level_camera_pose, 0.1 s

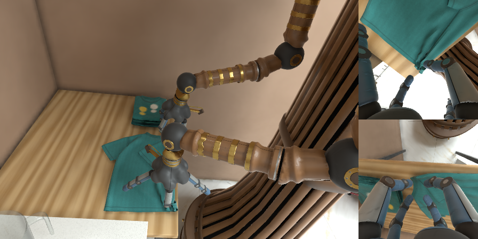R 39 737 829, -16 98 13, -68 -1 -73, 48, tips 0 -34 179, 33 0 179, 0 33 179, -34 0 179. L 42 737 477, 0 100 0, -3 0 100, 45, tips 0 32 179, 146 0 158, 0 -32 179, -146 0 158. Camera 827, 7 63 77, 99 -12 0
R510684457484598513432499427048t500500500i500500500m500500500r500500500 L510684369500600500497500600045t500500500i500500500m500500500r500500500

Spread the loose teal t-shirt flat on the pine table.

R509683457487598513432501427054t500497500i503500500m500503500r497500500 L509683370500600500497500600045i501500500
